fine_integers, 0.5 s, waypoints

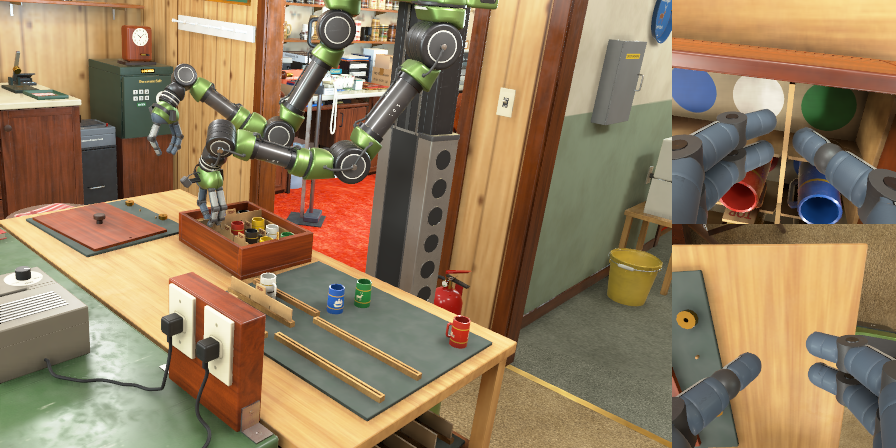R 555 -434 167, 0 0 -100, -96 -27 0, 30, tips 0 -24 146, 12 23 147, -12 23 147. L 593 -11 80, -3 12 -99, 11 -99 -13, 11, tips 0 15 145, 12 -14 146, -12 -14 146. Base. Camera 1301 1477 675, -57 -75 -34, -81 58 9
55514,-43430,16733,-25049,18960,-33,2985,0,-2389,14558,1152,2289,14650,-1151,2324,14701,59312,-1084,8033,-30108,-1733,278,1103,0,1457,14541,1151,-1359,14648,-1152,-1353,14625,0,0,0

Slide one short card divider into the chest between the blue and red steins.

55536,-43428,16725,-25058,18968,-45,2980,0,-2397,14553,1151,2252,14720,-1152,2334,14696,58733,-1242,11940,-30347,-1743,214,111,0,981,14566,1152,-876,14650,-1152,-958,14625,0,7,-2
